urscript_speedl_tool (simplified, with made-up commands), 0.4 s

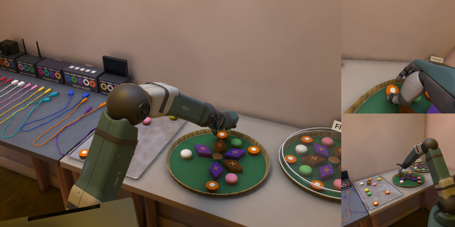R 161 804 1139, -8 89 45, 90 -13 41, 27, tips 15 17 124, 15 76 125, 7 44 72. Base. Camera 849, -2 54 84, 100 3 0

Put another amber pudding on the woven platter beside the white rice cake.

speedl(in_tool([0.124, -0.029, -0.004, 0.20, -0.20, -0.34]), a=5)
rq_move(175)
set_thumb([0.000, 0.000, 0.000])
set_index([0.000, 0.004, 0.000])
set_middle([0.000, 0.000, 0.003])
set_base([0.000, 0.000, 0.000])
